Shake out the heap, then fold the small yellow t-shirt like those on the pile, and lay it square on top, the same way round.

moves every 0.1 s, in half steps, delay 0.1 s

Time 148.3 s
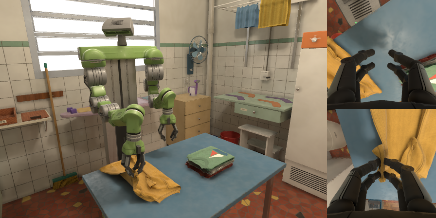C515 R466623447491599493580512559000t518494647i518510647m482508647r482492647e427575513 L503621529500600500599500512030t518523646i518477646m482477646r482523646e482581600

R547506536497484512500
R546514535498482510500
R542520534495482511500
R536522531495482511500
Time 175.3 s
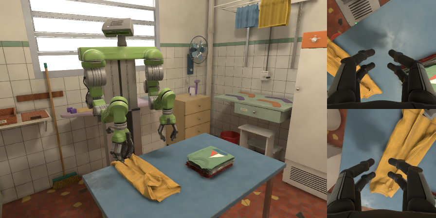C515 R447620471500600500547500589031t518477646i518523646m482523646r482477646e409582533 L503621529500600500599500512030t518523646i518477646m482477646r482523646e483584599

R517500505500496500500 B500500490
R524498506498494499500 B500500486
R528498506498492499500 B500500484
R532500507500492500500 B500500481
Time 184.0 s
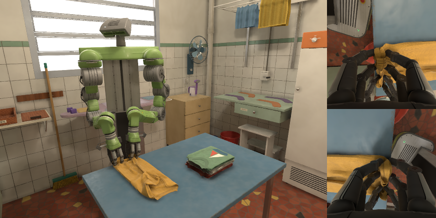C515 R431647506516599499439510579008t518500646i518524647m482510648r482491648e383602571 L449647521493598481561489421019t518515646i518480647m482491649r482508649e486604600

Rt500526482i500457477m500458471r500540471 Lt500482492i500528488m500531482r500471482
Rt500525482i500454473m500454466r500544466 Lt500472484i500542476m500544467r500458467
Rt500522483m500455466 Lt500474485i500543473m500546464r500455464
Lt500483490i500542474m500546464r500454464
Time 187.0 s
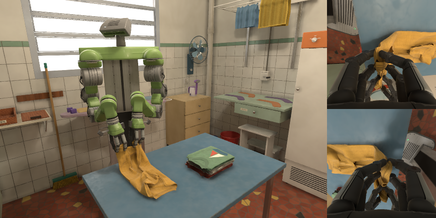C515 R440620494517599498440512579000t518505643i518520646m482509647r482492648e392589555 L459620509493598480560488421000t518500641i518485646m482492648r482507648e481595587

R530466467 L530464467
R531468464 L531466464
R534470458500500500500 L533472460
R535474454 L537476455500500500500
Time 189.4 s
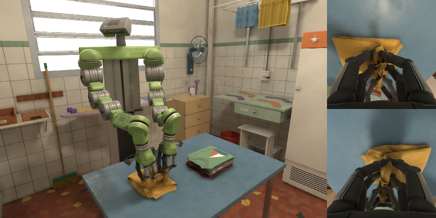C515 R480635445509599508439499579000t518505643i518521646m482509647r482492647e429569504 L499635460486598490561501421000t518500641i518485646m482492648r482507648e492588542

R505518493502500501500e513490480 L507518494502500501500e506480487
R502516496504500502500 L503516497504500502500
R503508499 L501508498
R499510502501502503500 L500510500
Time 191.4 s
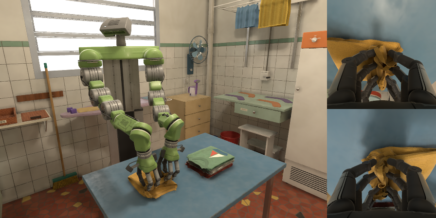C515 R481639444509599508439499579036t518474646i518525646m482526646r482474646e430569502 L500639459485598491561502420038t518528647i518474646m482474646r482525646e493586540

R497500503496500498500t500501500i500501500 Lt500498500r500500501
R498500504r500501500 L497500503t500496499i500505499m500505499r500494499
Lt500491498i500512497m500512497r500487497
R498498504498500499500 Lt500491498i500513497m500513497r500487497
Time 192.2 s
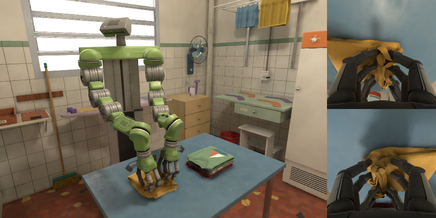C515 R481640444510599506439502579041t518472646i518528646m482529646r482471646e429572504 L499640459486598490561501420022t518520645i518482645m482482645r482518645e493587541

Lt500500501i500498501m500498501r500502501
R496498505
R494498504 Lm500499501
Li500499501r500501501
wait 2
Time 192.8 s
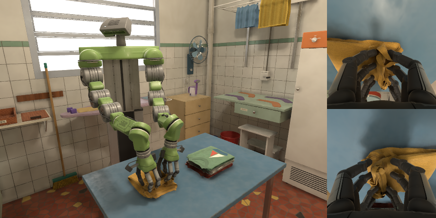C515 R480640444510599506439502579041t518472646i518528646m482529646r482471646e429572504 L499640459486598490561501420024t518520646i518481646m482480646r482520646e493587541

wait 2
R500496500499500497500 L503498499497500497500
R504496495495500496500 L504496495493500495500
R506496492492500494500 L507496490491500491500
R509498489490500493500 L510498487489500491500
R511498485491500491500 L514500484489500491500
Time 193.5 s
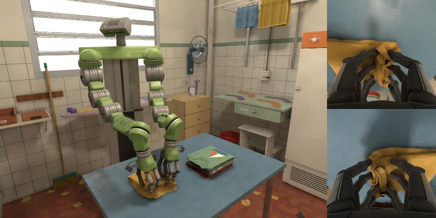C515 R482640443513599502439506579041t518472646i518528646m482529646r482471646e428574505 L501640457490598485560494420024t518520646i518481646m482480646r482520646e492588542

R514500482491500491500 L514500482489500491500
R515502480489500491500 L516502479487500490500
R518502479486500492500t500502500i500497500m500496500r500504500 L516504479487500490500
R515500480486500492500t500506499i500491498m500491498r500509498 L515500480489500491500
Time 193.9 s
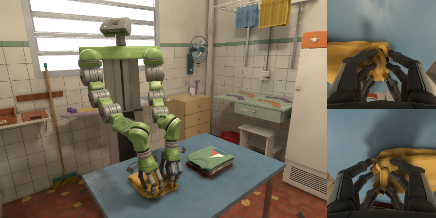C515 R486640438520598494440517578040t518472646i518528646m482528646r482472646e428575505 L505640452497597476560483422024t518520646i518481646m482480646r482520646e492590542

R514492482489500491500t501500500i500500501m500500501r500500501 L514492482489500491500
R507484488492500494500m500502501r500497501 L510482487492500494500t500505500i500494500m500494500r500506500
R505474493t500497501i500505501r500495501 L505474493t500508500i500491500m500492500r500508500
R500466500m500502500 L501466498498498499500r500508500
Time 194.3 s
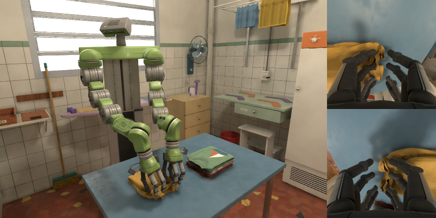C515 R488638434524597488440524577038t519473646i518526647m482527647r482473647e428575505 L507638449501596471559476423028t518522646i518479646m482478646r482522646e492590542

R498458504 L497460503
R495464507 L495464507
R495472507 L496470505
R496484505 L498484505
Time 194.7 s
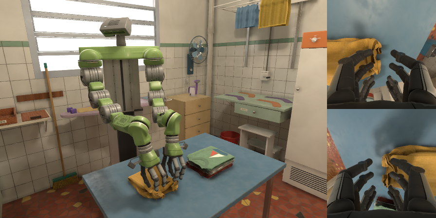C515 R488631435524596488441524577040t518472647i518528646m482528647r482472647e428574505 L507631449501596471559476423040t518528646i518472646m482473646r482528646e492588542

hold
L499500502
hold
R497496503 L497498503t500503500i500497500m500496500r500503500
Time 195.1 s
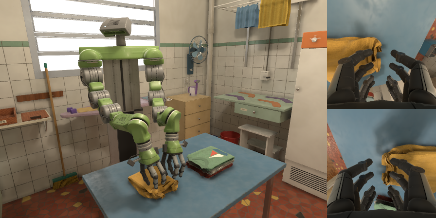C515 R488630435524596488441524577040t518472647i518528646m482528647r482472647e428574505 L507630449501596471559476423040t518528646i518472646m482473646r482528646e492588541

R483490499 L492494514502500501500t500508500i500492500m500491500r500508500
R467484496502500501500 L484488526504500500500
R450480493504500502500 L478482536507500499500
R439474489505500502500 L470482544507500499500
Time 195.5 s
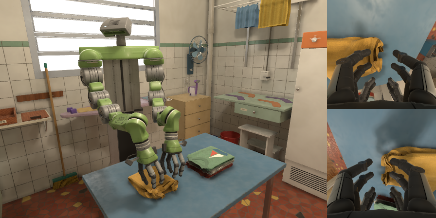C515 R484628434523597489440523577040t518472647i518528646m482528647r482472647e425575505 L505629452501596473559477423054t518535646i518466646m482465646r482535646e490588544

R433474488505500502500 L466482546508498501500
R431474489505500504500 L462486547508498501500
R428478490505500504500 L458488545509500500500
R427478487505500502500 L455494543511500500500
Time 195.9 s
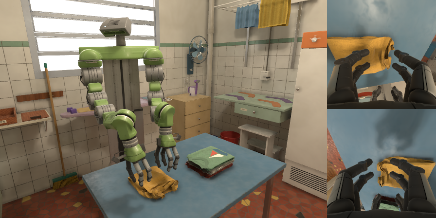C515 R470623431521597492440519578040t518472647i518528646m482528647r482472647e419574503 L498626462501597478560481422056t518536646i518464646m482464646r482536646e487589549

R424480488504500500500 L449498541511500500500
R422480489505500498500 L443502540510498498500
R417484490507500499500 L437506540511498496500
R415484489508498497500 L433510538510500498500
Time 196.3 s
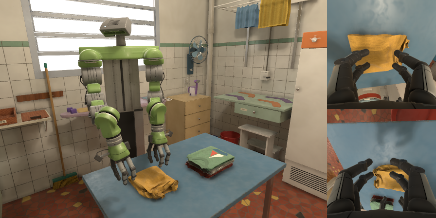C515 R454619429522597496440517578040t518472647i518528646m482528647r482472647e411574501 L487626470503599484560486422056t518536646i518464646m482464646r482536646e482589554

R413486488506498496500 L431516537510500498500
R415488489506498496500 L432518536510498498500
R430490491505500498500 L441514529510498498500
R450490493 L458510521
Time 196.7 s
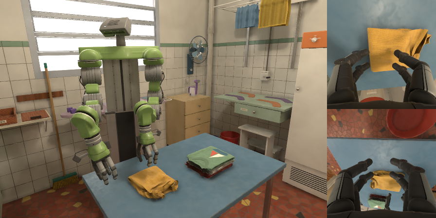C515 R437617426525597501440515578040t518472647i518528646m482528647r482472647e403572499 L473629477505599491561490421056t518536646i518464646m482464646r482536646e478589557

R475494498502500501500 L479504513
L495502507
hold
hold
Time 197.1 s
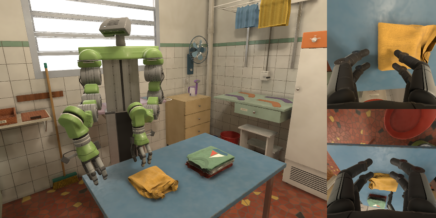C515 R432616425525597502440514579040t518472647i518528646m482528647r482472647e401572498 L469630479505600493561491421056t518536646i518464646m482464646r482536646e477589558

hold
hold
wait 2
R503498503
hold
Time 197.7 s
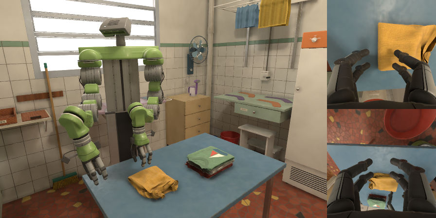C515 R432616425524597502440514579040t518472647i518528646m482528647r482472647e401572498 L469630479505600493561491421056t518536646i518464646m482464646r482536646e477589558

hold
hold
L499506502t500499500i500501500m500501500r500499500
L500516500t500493499i500511498m500511498r500489498
L501524498t500498500i500502500m500502500r500498500
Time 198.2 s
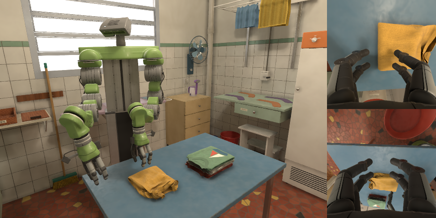C515 R432616425524597502440514579040t518472647i518528646m482528647r482472647e401572498 L469631479505600493561491421055t518535646i518465646m482464646r482535646e477589558

L502528496t500494499i500509499m500509499r500491499
L501530498t500501501i500497501m500497501r500503501
L503530499500500500500
L502530501m500496501
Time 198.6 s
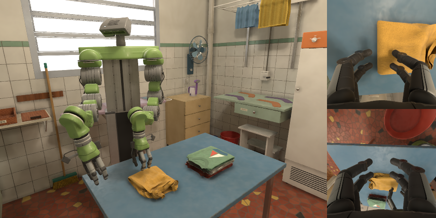C515 R432616425524597502440514579040t518472647i518528646m482528647r482472647e401572498 L469637478505600493561491421045t518531646i518470646m482470646r482530646e477592557

L501532503
L499532502
L499530502
L501524503
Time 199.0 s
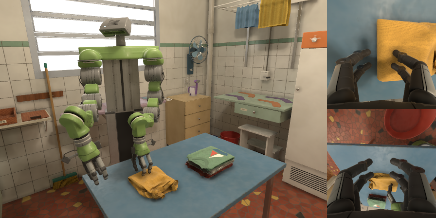C515 R432616425524597502440514579040t518472647i518528646m482528647r482472647e401572498 L469645478505600493561491421049t518533647i518467646m482467646r482533646e477594558

L501518503
L500512504
Lr500502501
Lt501501500
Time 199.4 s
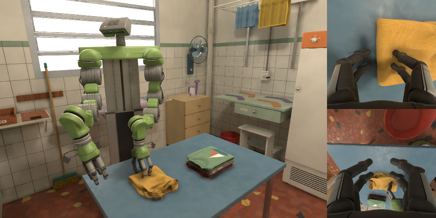C515 R432616425524597502440514579040t518472647i518528646m482528647r482472647e401572498 L469646478506600492561490421049t518533647i518467646m482467646r482532646e477595559

L501508503
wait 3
Lt500497500i500504500m500504500r500498501
L504508502t500495500i500505500m500505500r500496501
hold
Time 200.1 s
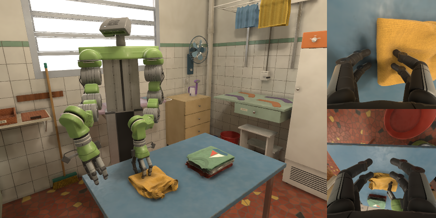C515 R432616425524597502440514579040t518472647i518528646m482528647r482472647e401572498 L469646478506599492561490421047t519532646i518469646m482469647r482532646e477595559

L504508502t500495500i500505500m500505500r500496501
Lt500495500i500505500m500505500r500496501
L504508502i500505500m500505500r500496501
Lt500495500i500505500m500505500r500496500
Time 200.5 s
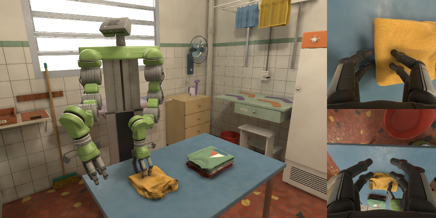C515 R432616425524597502440514579040t518472647i518528646m482528647r482472647e401572498 L470646477506599492561490421036t519527647i518475646m482474646r482528646e477595558

L504508502t500495500i500505500m500505500r500496500
Lt500495500i500505500m500505500r500496500
L501510503t500495500i500505500m500505500
L503510503t500495500i500505500m500505500r500497501
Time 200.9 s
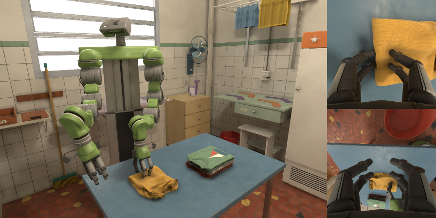C515 R432616425524597502440514579040t518472647i518528646m482528647r482472647e401572498 L470646476506600492561490421027t519523647i518480647m482480647r482524646e477595557

L503508503t500495500i500505500m500505500r500497501
L503510503t500494500i500505500m500505500r500497501
Lt500494500i500505500m500505500r500496501
Lt500496500i500506500m500506500
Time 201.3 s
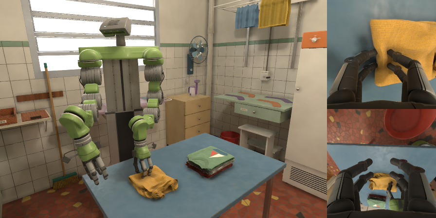C515 R432616425524597502440514579040t518472647i518528646m482528647r482472647e401572498 L471646476506599492561490421019t519519647i518484647m482484647r482521646e477595557

L500510504t500499499i500506499m500506499r500496500
Lt500500499i500507499m500507499r500495500
Li500507499m500507499
Lr500499501
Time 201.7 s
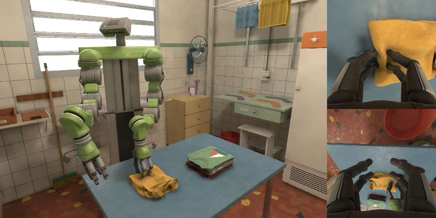C515 R432616425524597502440514579040t518472647i518528646m482528647r482472647e401572498 L471646476506600492561490421014t519519647i518489647m482489647r482519646e477594557

Li500506500m500506500r500501500
Li500506500m500506500
Li500506500m500506500
Li500508499m500507499
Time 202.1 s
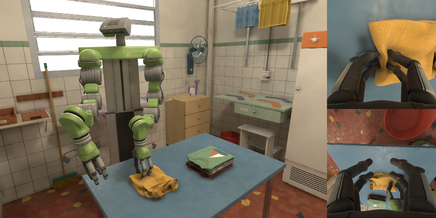C515 R432616425524597502440514579040t518472647i518528646m482528647r482472647e401572498 L471646476505600492561490421011t519519647i518493648m482493648r482520646e477594557

L502510505t500493498i500511495m500510495r500492498
Lt500481492i500527483m500526484r500475490
Lt500471485i500538470m500537472r500461479
Lt500469483i500539467m500537470r500460476
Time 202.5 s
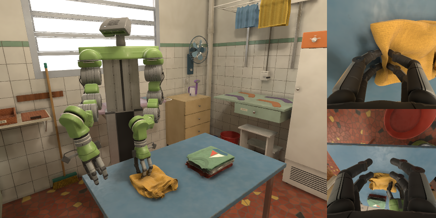C515 R432616425524597502440514579040t518472647i518528646m482528647r482472647e401572498 L471646476505600492561490421004t519517646i518498646m482499645r482517645e477594557

Li500538469r500461477
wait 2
L502504505
L503500503
L503496503
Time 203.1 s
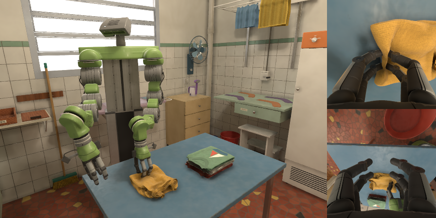C515 R432616425524597502440514579040t518472647i518528646m482528647r482472647e401572498 L471646476505600492561491421002t519516645i518498646m482499645r482516645e477594557

L504490502
L504484502
L504480500
L505478498
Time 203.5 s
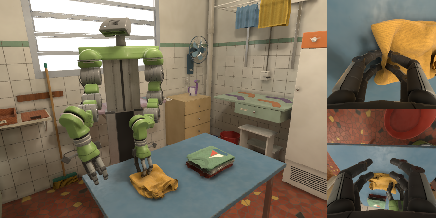C515 R432616425524597502440514579040t518472647i518528646m482528647r482472647e401572498 L471644476505600493561491421002t519516645i518498646m482499645r482516645e477593556

L503474497
L504470495498500499500
L505468493
L510466491499500497500
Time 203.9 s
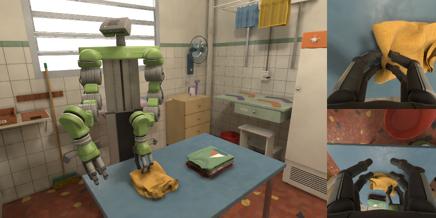C515 R432616425524597502440514579040t518472647i518528646m482528647r482472647e401572498 L472638474506600492561491421002t519516645i518498646m482499645r482516645e478591555

L512460488
L513456486498500499500
L514452482496500498500
L517452481497500497500e502484475
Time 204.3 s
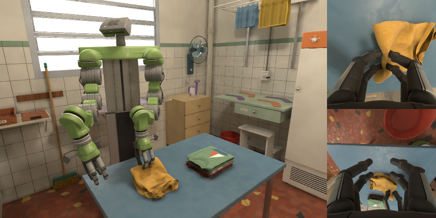C515 R432616425524597502440514579040t518472647i518528646m482528647r482472647e401572498 L474630471506599491560489421002t519516645i518498646m482499645r482516645e478587551

L518450479497500497500
L516456483
L512466488498500499500
L506484496498500499500
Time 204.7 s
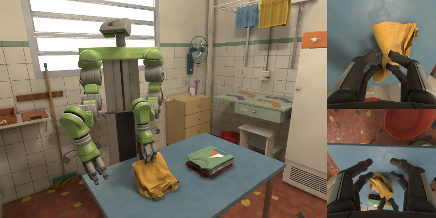C515 R432616425525597502440514579040t518472647i518528646m482528647r482472647e401572498 L478621467508599490560487421002t519516645i518498646m482499645r482516645e478583547

L503492499
hold
L501498503
hold
